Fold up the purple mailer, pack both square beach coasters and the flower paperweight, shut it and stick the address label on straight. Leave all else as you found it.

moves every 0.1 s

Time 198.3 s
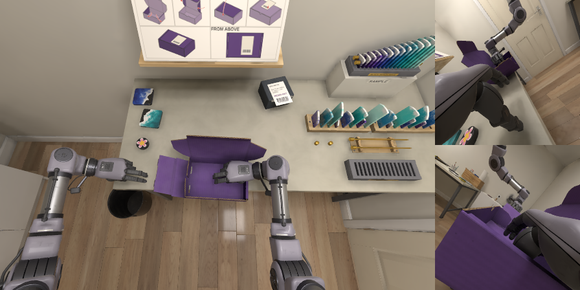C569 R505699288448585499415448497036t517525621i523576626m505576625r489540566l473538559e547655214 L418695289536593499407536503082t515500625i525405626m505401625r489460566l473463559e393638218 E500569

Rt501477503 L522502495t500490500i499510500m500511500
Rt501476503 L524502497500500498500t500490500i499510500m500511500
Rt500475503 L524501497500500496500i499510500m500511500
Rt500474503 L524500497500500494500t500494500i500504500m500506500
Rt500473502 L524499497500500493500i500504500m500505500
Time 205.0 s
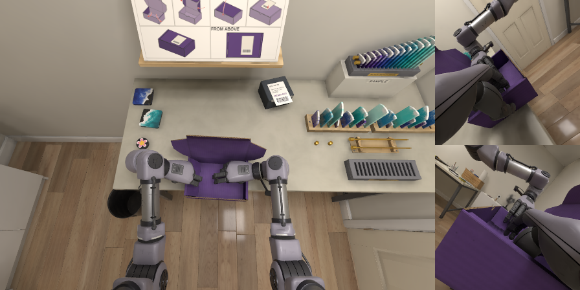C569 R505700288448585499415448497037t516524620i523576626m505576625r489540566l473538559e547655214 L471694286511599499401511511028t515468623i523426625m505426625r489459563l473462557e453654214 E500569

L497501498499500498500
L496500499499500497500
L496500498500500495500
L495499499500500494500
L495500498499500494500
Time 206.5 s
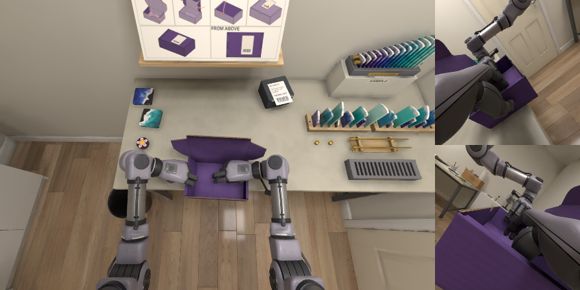C569 R504699288448585499415448497041t518521621i523576626m505576625r489540566l473538559e546654215 L470694286525597497404526511014t516461622i522432625m505432624r489459561l473462555e441655214 E500569

Lt501490496i499508498m500506498r500499499
Rt498487501 Lt501489496i499509498m500507498
R501506495499500500500 L499500500t502488496m500508498r500500499l500500499
R501509493498500501500t498487502 L498499501t502487495i499510498
R501509493t498487502 Lt502485494i499511497m500509497r500500499
Rt499487502 Lt502484494i499512497m500510497
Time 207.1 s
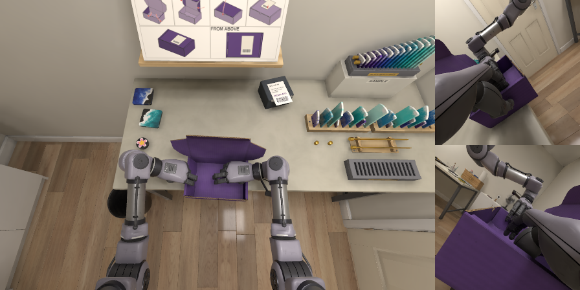C569 R505699287447585499415447497038t515524620i523576626m505576625r489540566l473538559e547655214 L469694286525597497404526511013t516460622i522432625m505433625r488458559l473461553e441655214 E500569

Lt502483493i499513497m500511496r500500499
Rt501485503 Lt502482493m500512496l500499499
Rt502485503 Lt502481491i499515496r500499499
L498499501500500498500t502479491m500513495r500499499
L497499501500500497500t503478490i499515495l500500499
Rt503483503 L497499500500499496500
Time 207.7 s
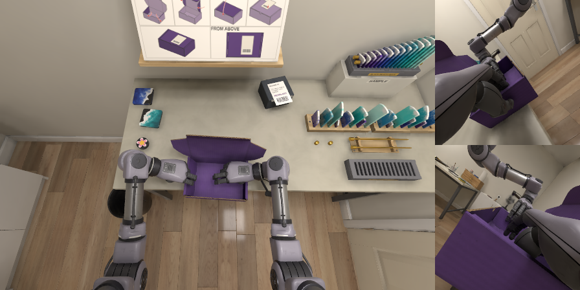C569 R505699287447585499415447497037t515525620i523576626m505576625r489540566l473538559e547655214 L469694286528596497405528511012t515460622i522433625m505433625r488458558l472460552e439655214 E500569

L498499500500499496500t503477488i499516495m500514494r500500499
L497498500500500496500t504476488m500515494
Rt503482504 L497498500500500496500t504475487i499517494
L497498500499500496500
Rt504480504 L497498499499500496500
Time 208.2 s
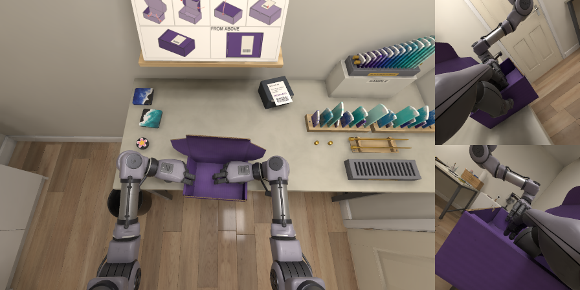C569 R505699287447585499415447497036t516526622i523576626m505576625r489540566l473538559e547655214 L469694286534594496407534510011t515459622i522432625m505433625r488458557l472460552e435655214 E500569

Rt503479503 L497497499
Rt503477502 L498497499500500498500m500516492r500499499l500499499
Rt502476502
Rt502474502
Rt502473502 Lt503480491i499514496m500513495
Rt502472502 L499498500500500501500t501492497i500505499m500505498
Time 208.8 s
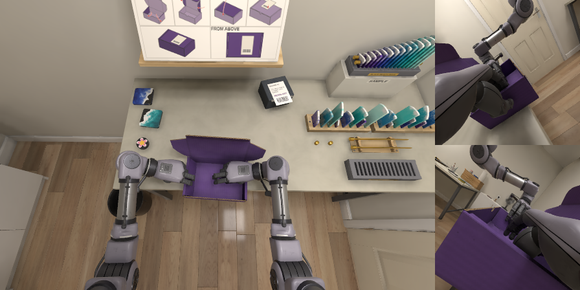C569 R504699288447585499415447497036t517525622i523576626m505576625r489540566l473538559e547655214 L468694286536593496407536510012t515459622i522432625m505433625r488457556l472459551e434654214 E500569

Rt502472502 L500498500501500504500t500501500i500499500m500499500
Rt501471501 L502499500501500508500
Rt501471501 L504500499501501511500t500501500
Rt501470501 L506502499502501513500i500500499m500500499
Rt500470501 L506503499502501513500t500502500i500498500m500498500
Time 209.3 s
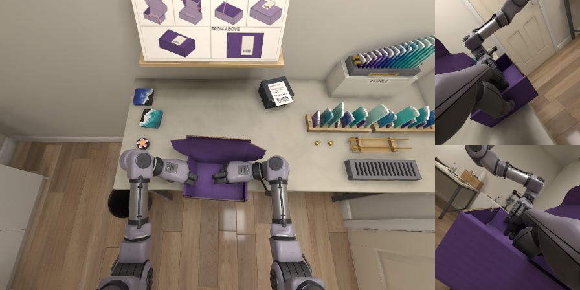C569 R504699288447585499415447497038t517523623i523576626m505576625r489540566l473538559e547655214 L469694287519598498403519512018t516463623i523429625m505430625r488457556l472459551e443655214 E500569

L505502498501500510500t499509501i501494500m500494500r500501503l500501502
Rt499470500 L503502498500500507500t499516501i501493500m500493500r500502506l501502505
Lt499517501m500494500r500503507l501503505
Rt499469500 Lt500510501i500497500r500502506l500502506
Rt499470500 Lt500503501i500499500r500501504
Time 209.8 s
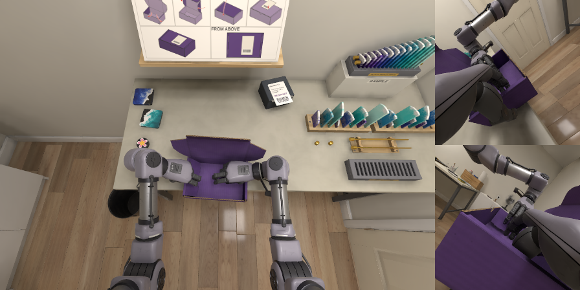C569 R504699288447585499415447497038t517523623i523576626m505576625r489540566l473538559e547655214 L470694287511599499401511512044t515480624i523421625m505422625r489460564l473463557e451654215 E500569

Rt499471500 Lr500500503l500500503
Rt499472500 Lt500498500i500502499m500501499
Rt499474500 Li500502500
Rt499475501 Li500503500m500502500
Rt499476501 Lm500502500
Rt499477501 Li500503500m500503500
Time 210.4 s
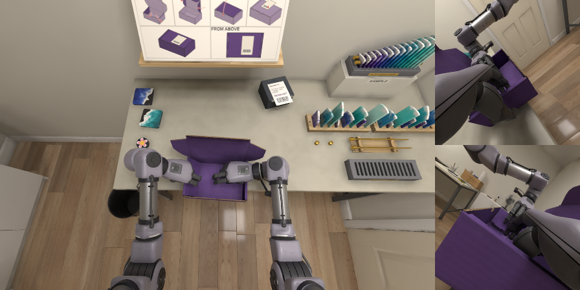C569 R504699287447585499415447497038t516524622i523576626m505576625r489540566l473538559e547655214 L470694287511599499401511512041t515478624i523422625m505423625r489460566l473462559e451654215 E500569

Rt499478501 L501501498i500503500
Rt500479501
Rt500480501 Li500503500m500502500
Rt500480501 L499501499m500502500
Rt500481501
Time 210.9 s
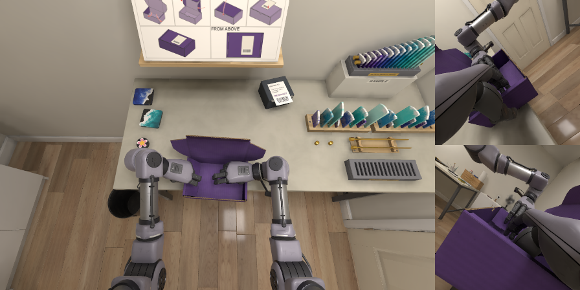C569 R504699287447585498415447497037t516524620i523576626m505576625r489540566l473538559e547655214 L470694286511599499401511512039t515478624i523424625m505424625r489460566l473462559e452654215 E500569

hold
Rt501481502 Lt500499500i500501500m500501500
Lt500496500m500499500
Li500501500
Lt500496500i500501500
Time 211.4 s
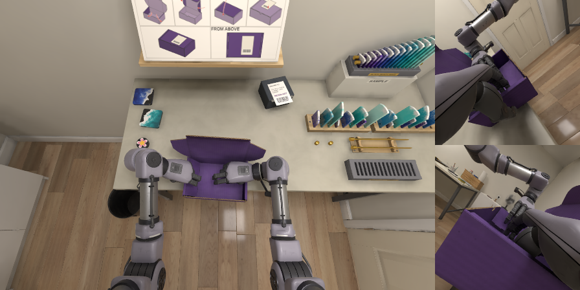C569 R504699287447585498415447497037t516524620i523576626m505576625r489540566l473538559e547655214 L470694287511599499401511512036t515475624i523424626m505424625r489460566l473462559e452654215 E500569

Lt500497500
Rt502481502 Lt500497500i500501500
Lt500497500
Lt500497500
Lt500497500i500501500
Lt500497500
hold
Lt500498500
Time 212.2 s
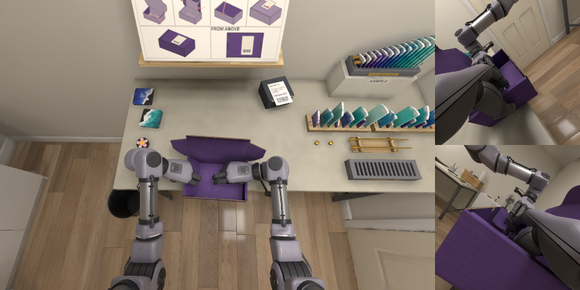C569 R504700287447585499415447497037t516524620i523576626m505576625r489540566l473538559e547655214 L470694287511599499401511512030t515468624i523423626m505423625r489460566l473462559e451654215 E500569

Lt500498500
Lt500497500
hold
Lt500501500
Lt501488495i499509498m500507498r500500499l500500499
Lt503475489i499515497m500513496r500500497l500500497
Rt502481503 Lt504469485i499519496m500517495
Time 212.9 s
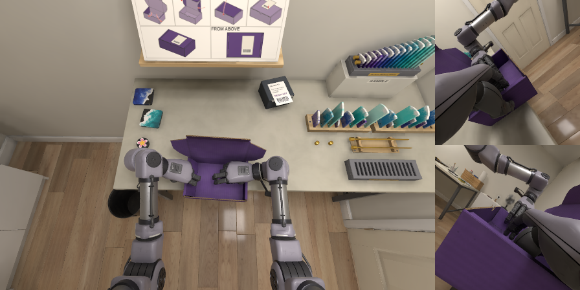C569 R504699287447585499415447497038t516523620i523576626m505576625r489540566l473538559e547655214 L469695286511599498401511512016t515461622i523430624m505431623r489460564l473462557e451654215 E500569

Li499514497m500511497r500500497
Lt504473487i499513497m500509498r500500497l500500498
Rt502482502 Lt504472487l500500498
Li499513496m500510497r500500497l500500498
Lr500499497l500499498
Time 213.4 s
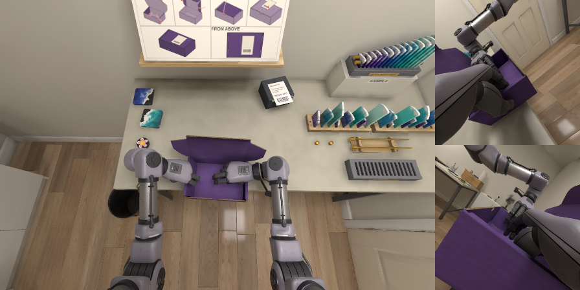C569 R508698286447585498415447497038t517523620i523576626m505576625r489540566l473538559e551654213 L473694285511599499401511512014t515460623i522431625m505432624r489460560l473462554e455654214 E500569

Lt503472486i499514496l500499498
Lr500499497l500499498
Rt501482502
hold
Lr500499499l500499499
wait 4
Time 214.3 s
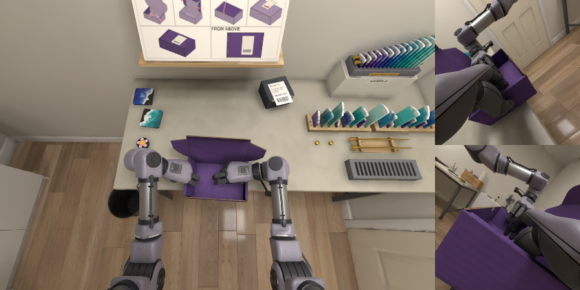C569 R508698286447585498415447497038t517523620i523576626m505576625r489540566l473538559e551654213 L473694285511599499401511512014t515460623i522431624m505432624r488457556l472460551e455654214 E500569

L501500499500501497500
L500499499500501495500
L499499500499500494500
L499498500499500494500
Rt501483503 L498498500499500493500
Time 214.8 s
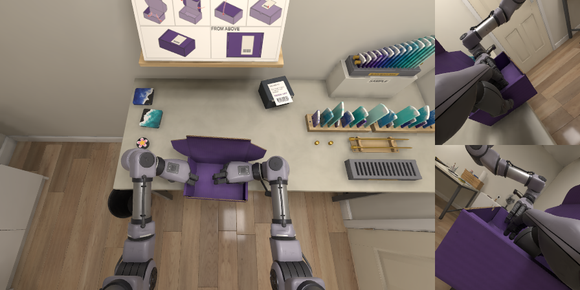C569 R504699287447585499415447497038t517523620i523576626m505576625r489540566l473538559e547655214 L469695287519598497403519513013t515459622i523431625m505431624r488457556l472460551e446655215 E500569

L497498499499500493500
L496497499499500493500
L497497499500500494500t503475487m500512495l500499499
L496498500500500494500
Rt500482503 L495498500499500494500
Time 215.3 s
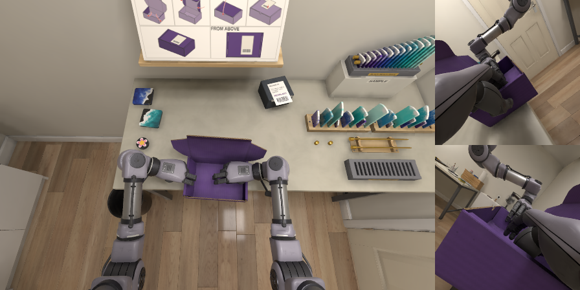C569 R505699287447585498415447497037t517525620i523576626m505576625r489540566l473538559e547655214 L468694286530595496405530512013t515457622i523429625m505430625r488457556l472460551e438655215 E500569

L495497500499500493500
L495497500499500494500t503478489i499517495m500514494
hold
Rt500480503
Rt499479503
hold
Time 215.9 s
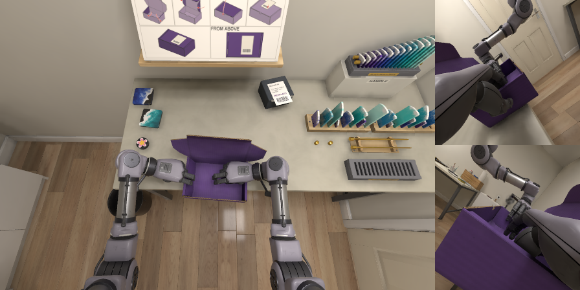C569 R504699287447585498415447497035t517526620i523576626m505576625r489540566l473538559e547655214 L468694287536593495407536511013t515457622i523429625m505430625r488457556l472460551e433654215 E500569

Rt499478503 L499500499
hold
Rt499477503
hold
Rt499477502 Lt503483493i499513497m500511496
Lt501494498i500504499m500504499
Lt500501500i500499500m500499500
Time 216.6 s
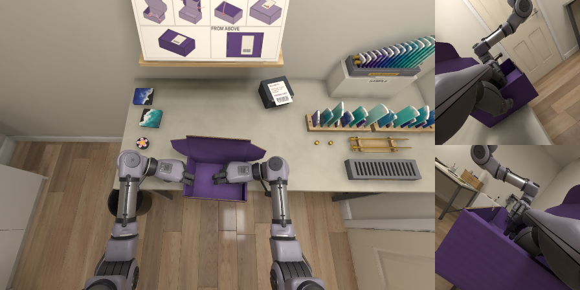C569 R504699287447585498416447498037t516524620i523576626m505576625r489540566l473538559e547655214 L468694286536593495407536511014t515459622i523430625m505430625r488457556l472460551e434654215 E500569

hold
Rt499480502 Li500499500m500499500
Lt500500499i500500499m500500499
Rt500481502 Lt500502500i500498500m500498500
Lt500503500
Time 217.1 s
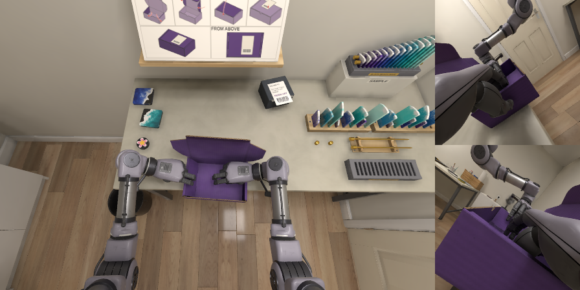C569 R504700287447585498415447498037t517524620i523576626m505576625r489540566l473538559e547655214 L468694287536593495408536512020t514460622i523425625m505426625r488457556l472460551e433654215 E500569

Li500499500m500499499
Rt499481502 L500500499502500501500m500500499
L500499499504499502500
L501500499507499504500i500502500
L503502499510499507500m500502500
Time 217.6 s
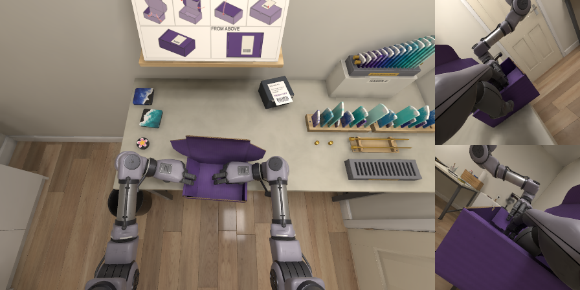C569 R504700287447585498415447498037t517524620i523576626m505576625r489540566l473538559e547655214 L468693287533594501406533513025t514463622i523422625m505423625r488457556l472460551e435655213 E500569

L505504498512498508500i500503500m500503500
L505504498512498508500i500504500
Rt499481502 L504504498512498508500
L505504499513498508500t500499500
L505504499513498508500i500503499
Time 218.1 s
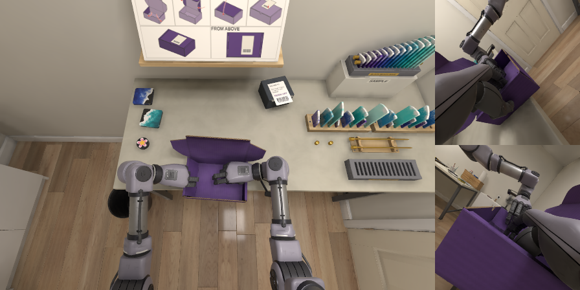C569 R504700287447585498415447498037t517524620i523576626m505576625r489540566l473538559e547655214 L469695288519595523402516515023t514463622i523424625m505426625r488457556l472460551e446655204 E500569

L505503499512498508500
L504503499509499506500
L503502499505499504500t500497499m500501500
L502502499502500502500i500501500m500502500
Lt500496498m500503500
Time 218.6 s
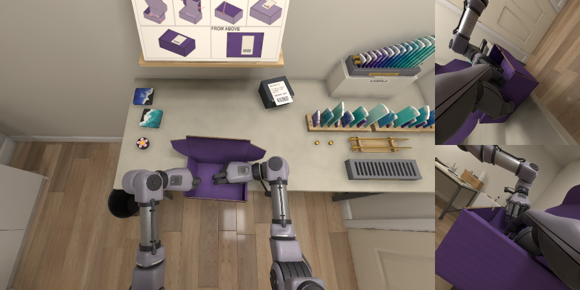C569 R504700287447585498415447497037t516524620i523576626m505576625r489540566l473538559e547655214 L470696288510593536401505514023t514465623i523426625m505427625r488457556l472460551e455654199 E500569

Lt500495498m500503500
Rt499482502 Lm500503500
Lt500494498
Lt501501501m500501500r500502510l501503509
Rt498482502 Lt502490497i499507499m500507498r500502508l501503507
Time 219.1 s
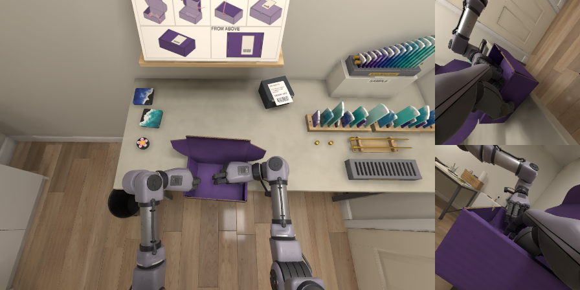C569 R508699286447585498415447497037t516524620i523576626m505576625r489540566l473538559e551654213 L474695287510593536401505514023t514466623i523426625m505429625r489459560l473462555e459653198 E500569

Lt504478491i499513498m500513495r500501504l500501504
Lt504472487i499515497m500515495r500500497l500500498
Lt504473487i499511497m500511495r500500497
Lt504471486i499512497m500512496r500500497l500500498
Lr500499497l500499498
